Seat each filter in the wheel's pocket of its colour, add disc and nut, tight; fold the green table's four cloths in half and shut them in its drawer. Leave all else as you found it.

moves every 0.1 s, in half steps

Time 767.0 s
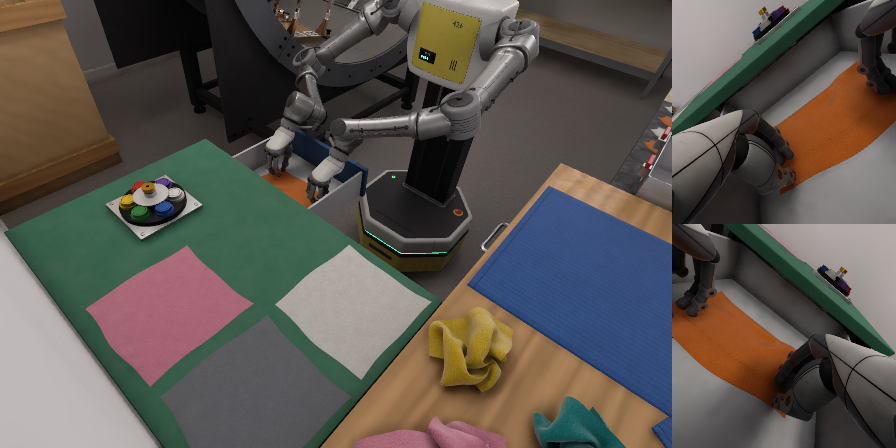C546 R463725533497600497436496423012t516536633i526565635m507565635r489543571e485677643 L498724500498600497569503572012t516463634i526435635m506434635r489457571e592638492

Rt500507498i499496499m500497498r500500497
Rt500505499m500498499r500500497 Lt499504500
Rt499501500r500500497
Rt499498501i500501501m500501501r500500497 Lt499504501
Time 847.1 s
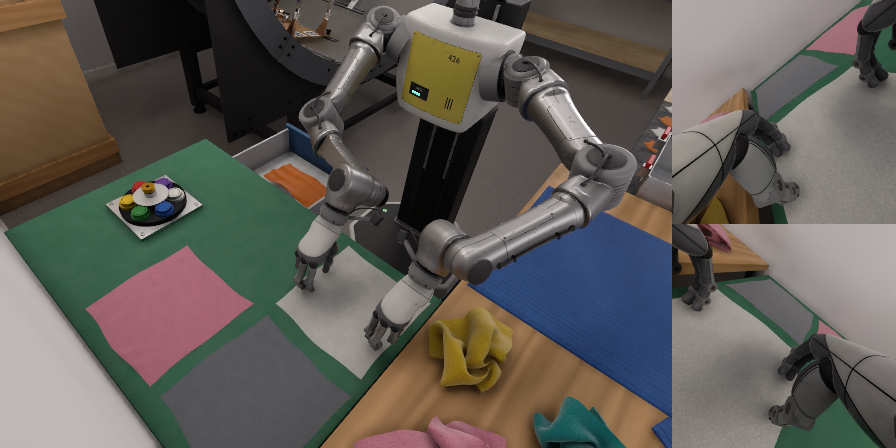C546 R500691393499600499436499423047t513520634i525582635m507583635r489543571e499653501 L537691360499600499570502572047t513481634i526418635m507418635r489457571e635618405

Rt501511498i500496500m500495499r500500497 Lt501488499i499505500m500505499r500500497
Rt501513498i500496500 Lt501486498i499506499m500505499
Rt501515497i500495499m500495499r500500497 Lt501486498i500506499m500506499r500500497
Rt501514497i500495499m500496499r500500497 Lt499503501i501499501m500499501r500500503
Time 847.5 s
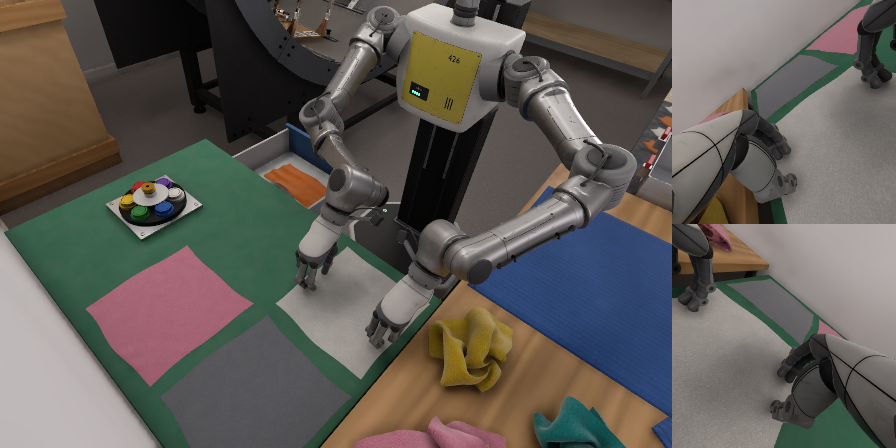C546 R500691393499600499436499423032t515529633i525577635m507576634r489543568e499653501 L537691360499600499569501572029t515470633i525425634m507425634r489457568e635618405

Rt501512498i500495499m500496499r500500497 Lt499504501i501498501m500498501r500500503
Rt500507499m500497500r500500497 Lt499506501i500499500m500499501
Rt499503500r500501497 L502502504t499506501
Rt499500501r500501497 Lt499506501
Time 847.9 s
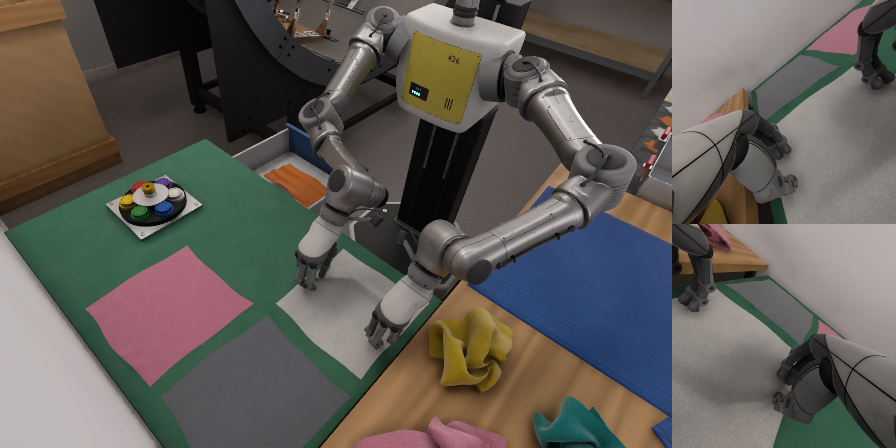C546 R500691393499600499436498423021t517537632i525575634m507573634r489544564e499653501 L536691360499600499569502572032t515472633i525424635m507423635r489457571e634618405

Rt499498501i500498500r500501497 Lt499507501
Rt499497501i500498501m500500501r500501498 Lt499503501m500502500
Rt499496501r500501500 Lt500501501i500499501m500501500
Rm500501501r500500502 Lt500495499i500502500m500503499r500500499
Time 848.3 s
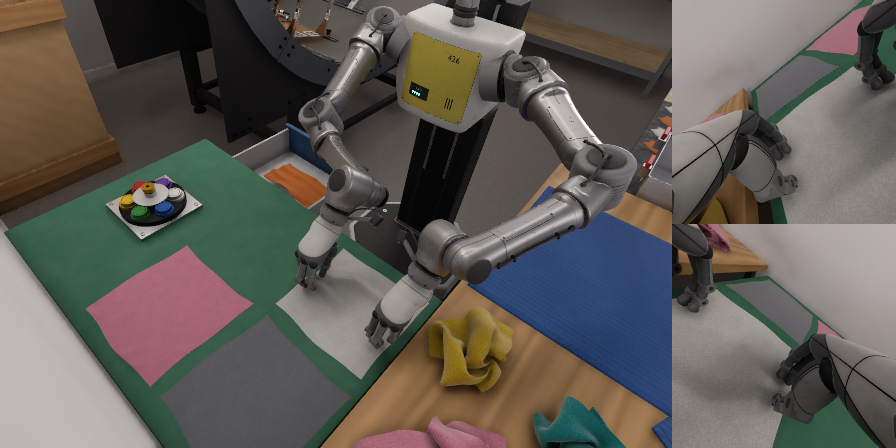C546 R500691393499600498436498423023t516534633i526575635m507573635r489545562e499653501 L536691360499600499569502572032t515472634i525423635m507425635r489457571e635617405

Rt499497501r500500503 Lt501489497i500506499m500506498r500500497
Rt499499501i500498500m500499500r500499503 Lt501487497i500507498m500507498
Rt500503499i500496499m500497499r500500501 Lt501489498r500500497
Rt500504499i500495499r500501498 Lt500494499i499504500m500503500r500500497
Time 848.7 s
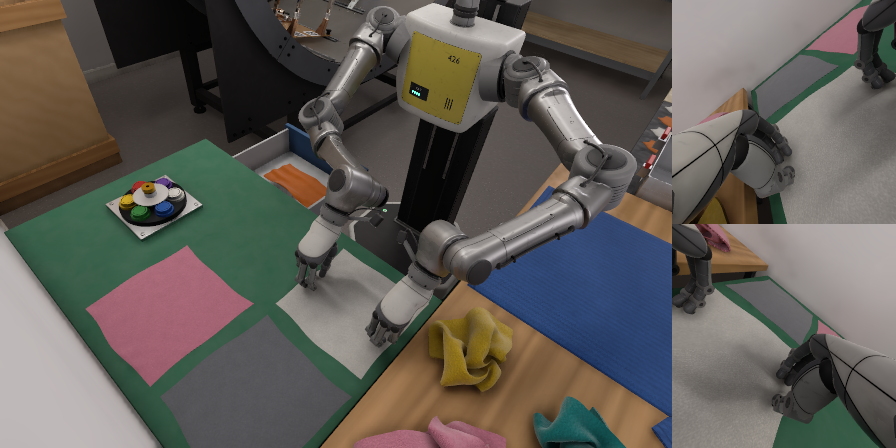C546 R500691393499600499436498423022t516535633i526574635m507571634r489545565e499653501 L536692360499600499569502572013t517459631i525429634m507432633r489456567e635618405

Rt500503500 Lt498511503i500499502m500496502r500500503
Rt500505499i499495499m500498500 Lt498510503m500497502
Rt500507498i499493499m500496499r500500499 Lt499507502i501498500r500500504
Rt500508498i499494499r500500498 Lt500497500i500501500m500503500r500500501
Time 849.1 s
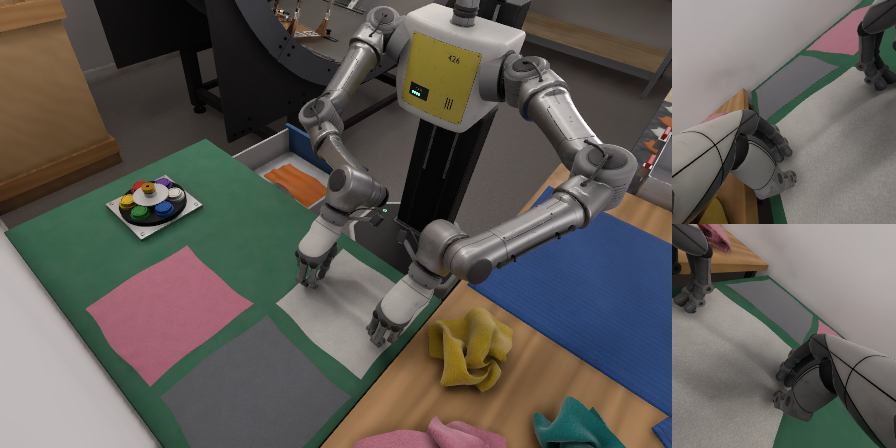C546 R500691393499600499436498423015t517539632i525570634m507569634r489546562e499653501 L536691360499600499569502572021t516466633i525429635m507429635r489457571e635618405

Rt500507498i500496499m500497499r500501498 Lt501491498i500504499m500506498r500500497
Rt499504499i500495499m500498500 Lt501487497i499506499m500507498
Rt499502500m500498500 Lt501488497i499505499r500500497
Rt499502500m500498500 Lt500493498i499504499m500503499r500500497
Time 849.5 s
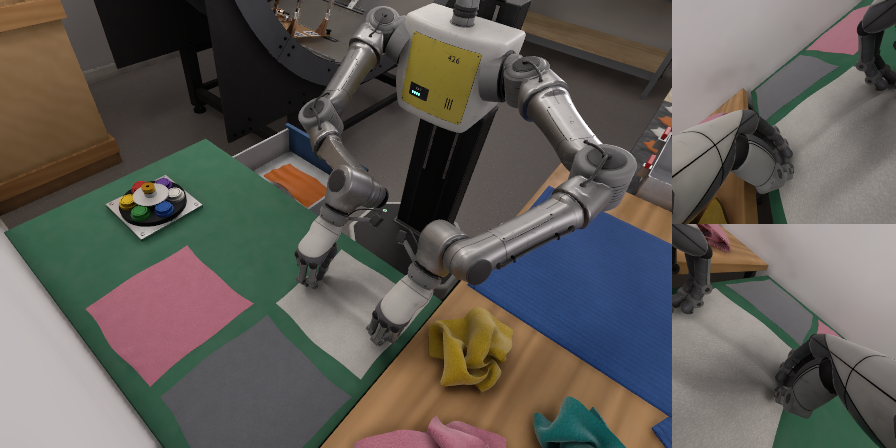C546 R500691393499600498436498423005t518545631i525568634m507566633r489547560e499653501 L536691360499600499569502572004t518454631i525432635m507436633r489457567e635618405

Rt499502500i499495500m500498500 Lt499496499i500504499m500503500r500500497
Rt499503499m500497499 Lt498509503i501500501m500499502r500500504
Rt499503499i499495499 Lt498507504i501501501m500500502
Rt499503500i500494499m500497500 Lt499505503i500502501m500502502r500500505
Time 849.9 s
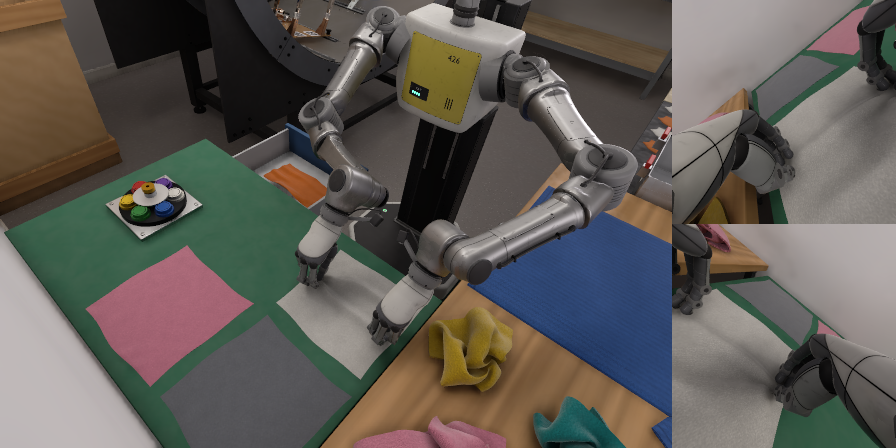C546 R500691393499600498436498423002t518547630i525567635m507563633r489547560e499653501 L537691360499600499569502572008t517459633i525433635m507436635r489457570e635618405

Rt499502499 Lt500499501i500504500
Rt499503500 Lt500497501i500505500m500505500
Rt499504499i499495498m499497499 Li500505500m500506500
Rt499503499 Lt501495500i500505500m500506500
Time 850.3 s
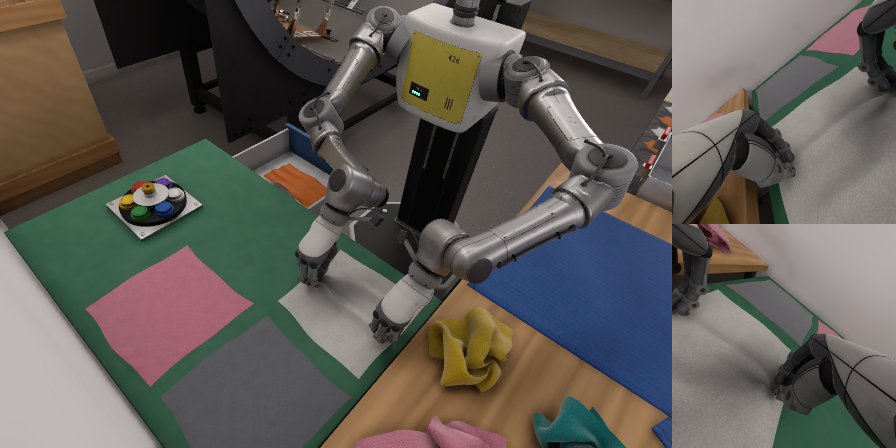C546 R500691393499600498436498423000t518548631i525563634m506562633r489547560e499653501 L537691360499600499569502572000t517457635i526439636m507442636r489457571e635617405

Rt499504499i499495499m500496499 Lt501494500i500505500m500506500
Rt499503499 Lt501493500i500505500m500506500
Rt499503499 Li500505500
Rt499504499 Li500506499
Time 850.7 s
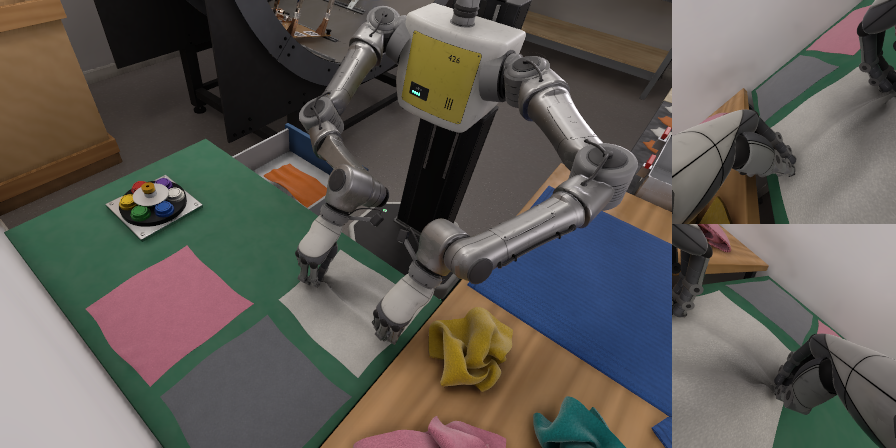C546 R500691393499600498436498423000t518548631i525562634m507561633r489547560e499653501 L537691360499600499569502572000t517455636i526444636m507447636r489457571e635617405

Rt499505499i500496499 Lt501493498i499503499m500503499
Rt500505499 Lt502486496i498504498m499505497r500500498
Rt500505498i500495499m499496499 Lt502481494i498506498m499507496r500500497
Rt500505498 Lt503479493i498507497m499508496r500500497
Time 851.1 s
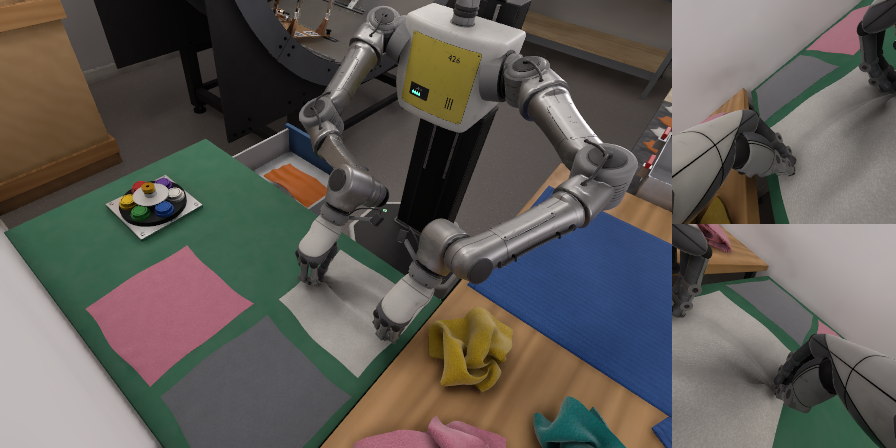C546 R500691393499600498436498423000t518549632i525562635m507561634r489547560e499653501 L537691360499600499569502572000t518455636i525445636m507449635r489457570e635617405

Rt500505498 Lt502480493r500500497
Rt500506498i499495498m500496498 Lt502480493i498507497r500500497
Rt500506498 Lt502480493r500500497
Rt500506498 Lt502480493r500500497
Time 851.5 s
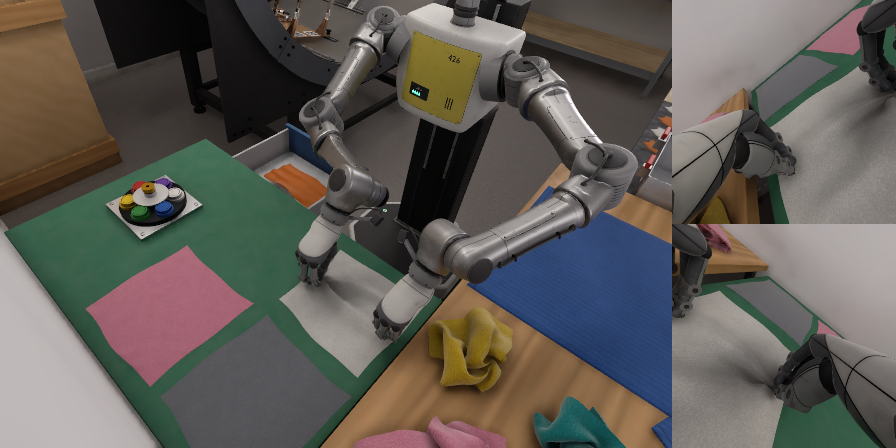C546 R500691393499600498436498423000t518549632i525561634m506560634r489547560e499653501 L537691360499600499569502572000t518454636i526445635m508450635r489457566e635617405

Rt500506498 Lt502480493r500499497
Rt500504499i499496499m500497499r500499501 L499502501t502480493r500499497
Rt499497501i500499500m500501500r500498504 L499498501t502480493
Rt498490502i500503501m500504501r500499506 L499494501t502480493r500499498
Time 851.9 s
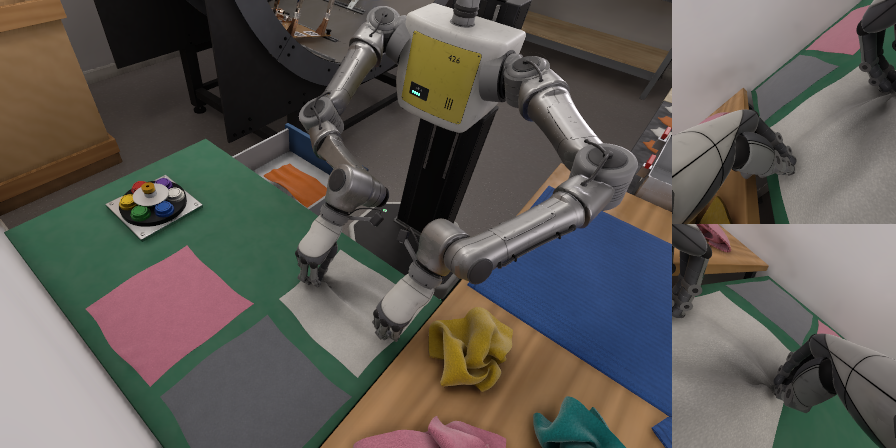C546 R500691393499600499436498423000t518548632i525562635m507561634r489546562e499653501 L537691360499600499569501572000t518454636i526445636m508450636r489456562e635617405

Rt498487502i500504501m500505501r500497508 L499488501t502481493
Rt498488502r500498507 L499486501t501485495i498504498m499503497r500499500
R500502506t497486502i500507501m500506501 L499488504t499502499i501492500m500490500r500501504
Rt498488502 Lt496520500i502480501m500474501r500502509
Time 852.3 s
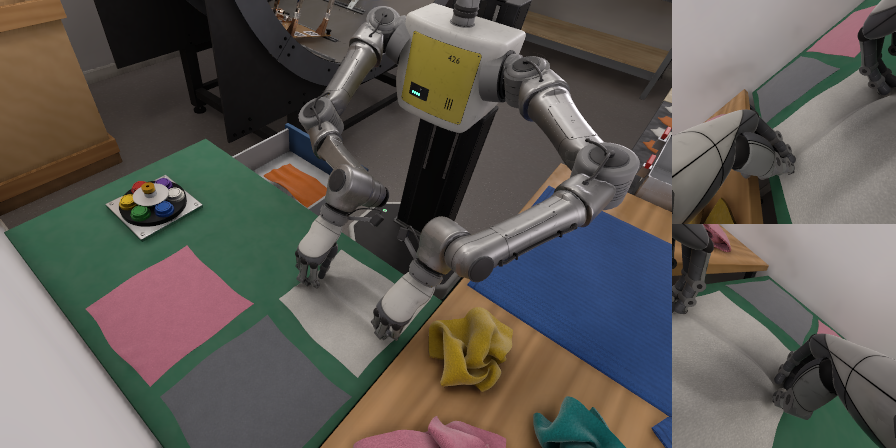C546 R500691393499600499436498423012t517538633i525566635m506566635r489543571e499653501 L537689360499600499569502572000t518453635i526440636m508444635r489456564e635617405

Rt497485502i501509501m501508501 Lt496524499i501479500m501471501r500502509
Rt497485501i501507500 Lt496525499i499483500m499479500
Rt498486501i501506500m501505500 Li498490499
Rt498488501m500503500
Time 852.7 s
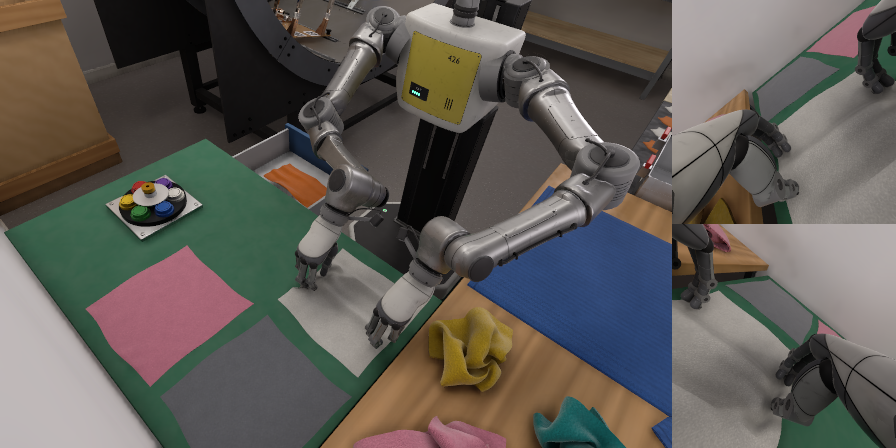C546 R500691393499600499436498423027t515530634i526573635m507572635r489543571e499653501 L537689360499600499569502572044t514479634i526420636m507418636r489457571e635616405

Rt499495501i500501500m500501500 Lt500502500
Rt500505499i499496499m499497499r500500499
Rt501511498i499493498m499494498r500500497
Rt501515497i499492499m499492498
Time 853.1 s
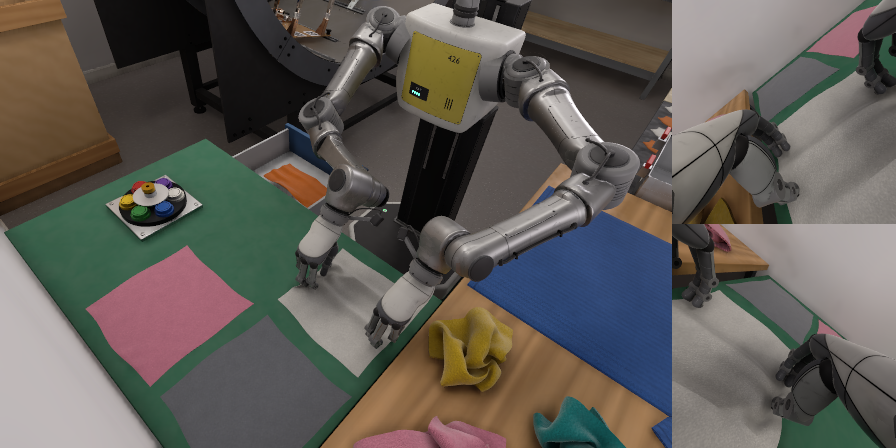C546 R500691393499600499436499423019t516533633i525569634m506569634r489543569e499653501 L537689360499600499569502572047t513481634i525418635m507418636r489457571e635616405

Rt501513497r500500497
Rt500507499i500499500m500498500
Rt498496501i500502500m500503501r500500501
Rt498488503i501506501m501507502r500500503
